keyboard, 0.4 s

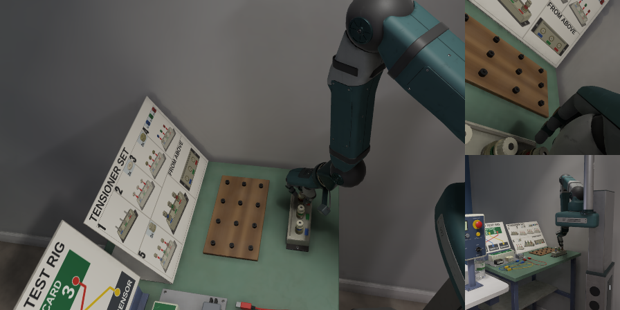R 132 885 626, 9 99 11, -78 0 62, 11, tips 18 29 124, 15 65 125, 6 43 74. Camera 1824, -5 75 66, 100 6 0

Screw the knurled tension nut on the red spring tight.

> d14 w10 e3 thumb -5 -4 1
